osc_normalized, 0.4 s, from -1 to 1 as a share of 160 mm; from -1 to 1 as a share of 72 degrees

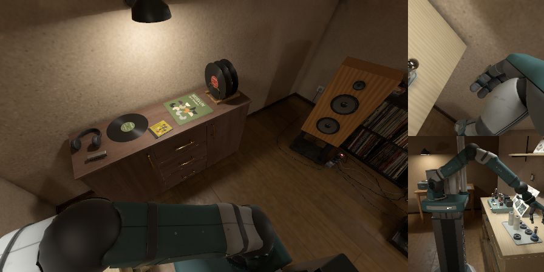R 209 672 1027, 21 1 -98, -4 100 0, 48, tips 15 15 124, 22 78 125, 4 79 126. Base. Camera 13 143 1704, 61 -26 -75, -39 -92 0

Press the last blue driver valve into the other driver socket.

[-0.042, 0.015, -0.029, 0.000, 0.000, 0.007, 0.00, 0.000, 0.000, 0.000, 0.000, 0.000, 0.000, 0.000, 0.000, 0.000, -0.002, 0.000, 0.000]
